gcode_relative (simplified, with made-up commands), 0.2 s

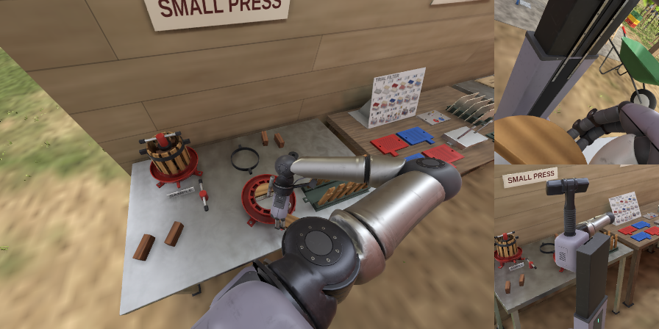R 180 -279 138, -18 -14 -97, -42 91 -5, 40, tips 13 10 104, 20 64 105, 6 61 105, -8 36 46. Base. Head -40 52. Camera 106 -50 711, 47 -39 -79, -64 -77 0

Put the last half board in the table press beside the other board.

G91 G1 X22.4 Y0.1 Z-2.5 A0.1 B0.1 C15.5 S25.1
